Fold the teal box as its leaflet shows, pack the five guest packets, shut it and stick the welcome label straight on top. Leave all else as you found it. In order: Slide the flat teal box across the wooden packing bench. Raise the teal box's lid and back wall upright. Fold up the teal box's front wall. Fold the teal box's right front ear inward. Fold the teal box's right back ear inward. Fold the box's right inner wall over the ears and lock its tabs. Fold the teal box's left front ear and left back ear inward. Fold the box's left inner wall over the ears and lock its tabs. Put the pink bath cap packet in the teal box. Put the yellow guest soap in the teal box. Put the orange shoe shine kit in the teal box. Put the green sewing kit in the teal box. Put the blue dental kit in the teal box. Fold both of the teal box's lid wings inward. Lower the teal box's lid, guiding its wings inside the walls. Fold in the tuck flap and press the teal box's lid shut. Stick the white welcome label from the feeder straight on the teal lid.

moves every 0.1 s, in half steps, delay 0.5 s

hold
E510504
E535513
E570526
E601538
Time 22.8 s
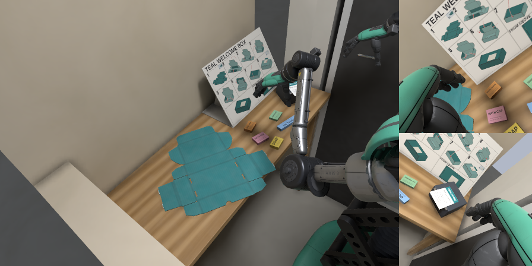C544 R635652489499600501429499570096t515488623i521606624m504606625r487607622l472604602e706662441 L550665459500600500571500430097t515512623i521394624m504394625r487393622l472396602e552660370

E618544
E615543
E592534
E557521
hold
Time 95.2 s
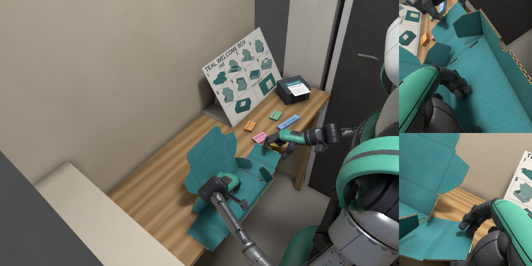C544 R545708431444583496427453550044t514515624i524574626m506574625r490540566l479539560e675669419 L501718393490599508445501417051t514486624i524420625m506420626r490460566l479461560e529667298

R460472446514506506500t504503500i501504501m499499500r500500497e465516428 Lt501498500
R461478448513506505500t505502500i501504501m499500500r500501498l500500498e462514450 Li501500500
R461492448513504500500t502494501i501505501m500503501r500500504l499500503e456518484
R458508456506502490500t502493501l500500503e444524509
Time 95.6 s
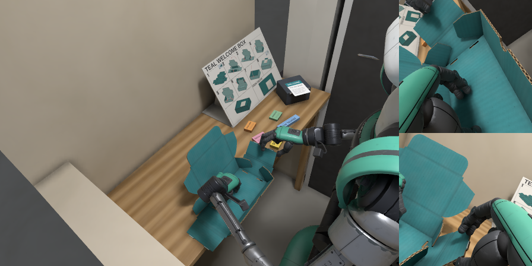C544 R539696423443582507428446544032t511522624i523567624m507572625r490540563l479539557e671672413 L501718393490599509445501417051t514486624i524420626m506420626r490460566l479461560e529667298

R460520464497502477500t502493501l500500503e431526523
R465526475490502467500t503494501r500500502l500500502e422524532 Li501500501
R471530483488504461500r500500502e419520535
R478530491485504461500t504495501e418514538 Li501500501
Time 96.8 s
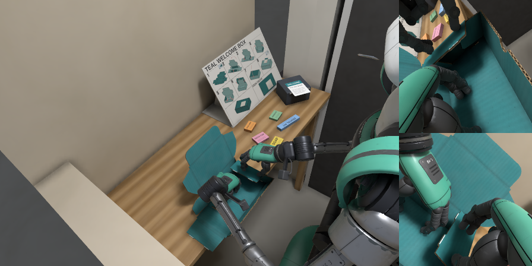C544 R523699406479597510416477549038t514522624i524574626m507574625r490540566l479539559e634683412 L501718393490599508444501417051t514486625i524421626m506420626r490460566l479461560e529667298

Rt502494501
R498506501 Li501501500
Rt501496501
Lt503498499i500501500
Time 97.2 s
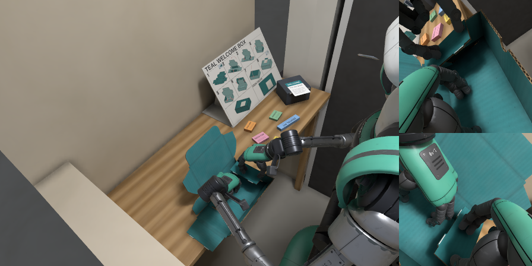C544 R522701405494600503415493552040t516519624i524574626m507574625r490540566l479539559e623682418 L501718393490599508444501417051t514486625i524420625m506420626r490460566l479461560e529667298

Rt500497501
Rt500498500
hold
Rt500498500 Li501502501
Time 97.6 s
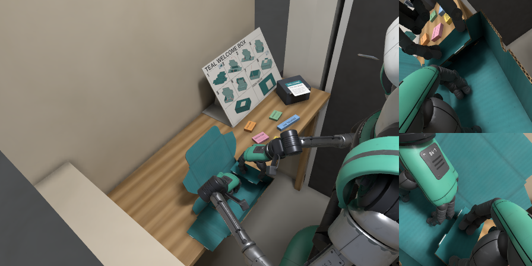C544 R522701405494600503415494552042t517517624i524574626m507574625r490540566l479539559e623682418 L501718393490599508444501417051t515486625i524420625m506420626r490460566l479461560e529667298

Rt500499500 Lt503498501
R500504504499498498500t500493500i500506500m500507500e501498511
R502502508496492493500t500485500i500511500m500512500e493492530
R503500512493486486500t499482499i500511500m500512500e485488547
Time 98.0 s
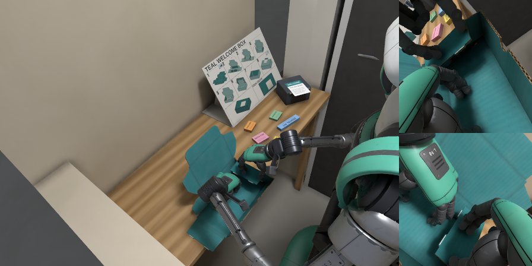C544 R522702405494600503415494552042t516517625i524574626m507574625r490540566l479539559e623682418 L501719393490599509444501417051t515486624i523420625m506420626r490460566l479461560e529667298

R508500516490480480500t499484499e482486549
R509498518489474478500t499498500i500505500
R509498518490470480500t500505500m499503500
R510500515493466486500
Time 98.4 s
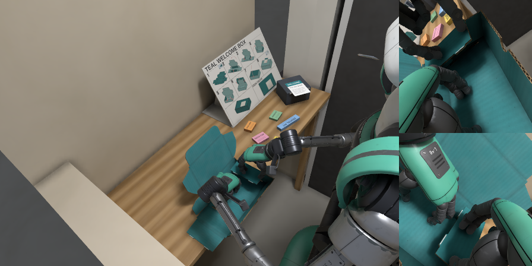C544 R523702406496600502414495551046t516516624i524577626m507577625r490540566l479539559e623681419 L501718393490599509444502417050t515485624i524421626m506420626r490460566l479461560e529667298

R510502515496462493500i499500499
R511504513497460499500t500502500i499499499 Li501502500
R508504512498462501500i499498500 Lt501499501
R509504509499462503500i500499500m500499501
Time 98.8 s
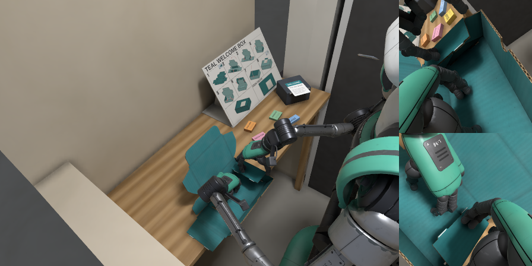C544 R525701408509600497408509537071t515501624i524588626m507586625r490540566l479539559e620679428 L501718393490599508444501417050t516485624i524421626m506420626r490460566l479461560e529667298

R507504510499460503500
R507504510497460504500m500498501 Lt501500500
R504504509498460505500m500497501
R502506508496462506500
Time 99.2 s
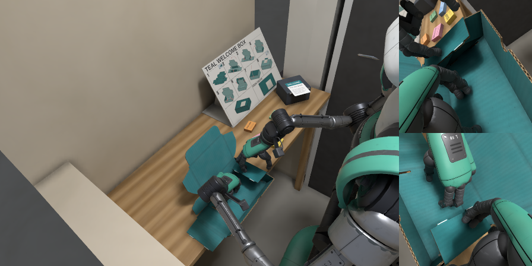C544 R527700410513599498402514511067t515506624i523588625m506589625r490540566l479539559e620677434 L501718393490599508444501417050t516485624i524421626m506420626r490460566l479461560e529667298

R498506510495462507500 Li501501500
R498508510493462508500m501499500
R498508510494462510500 Lt501500500
R498508510495462509500m502501500
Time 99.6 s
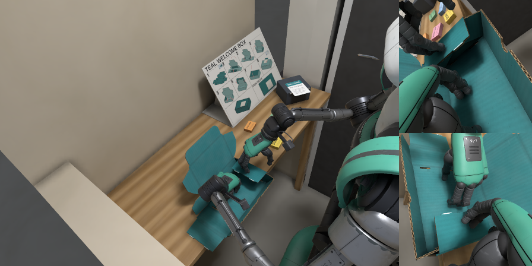C544 R529701412511599502402511484066t515507624i523587625m505588625r490540566l479539559e623675440 L501718393490599508444501417050t515485625i524421626m506420626r490460566l479461560e529667298

R496506511495462509500m502502501 Li500501500
R496508511494462510500 Lt501500500
R496510511489464514500m501503501
R497512508485470519500
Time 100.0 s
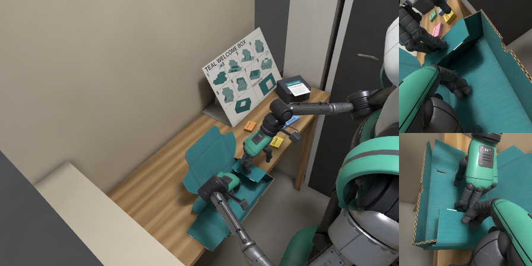C544 R529701414505600501409505459064t515507624i523587625m505585625r490540566l479539559e626672445 L501718393490599508444501417050t515485625i524421625m506420626r490460566l479461560e529667298

R499516507479478521500m500503500 Lt501500500i501501500
R497516508477486522500m500503500
R496516506480492519500
R497512504486496513500
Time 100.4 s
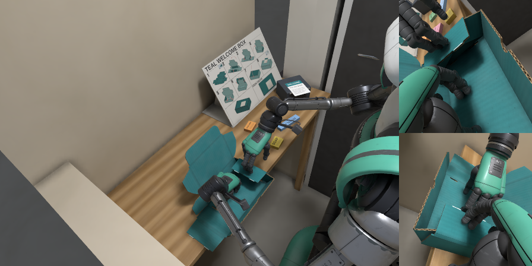C544 R529702415499600498423498436064t515507624i523587625m507585625r490540566l479539559e627670449 L501718393490599508444501417050t515485624i523421625m506420626r490460566l479461560e529667298

hold
hold
R496504502500502500500
Rm499501501
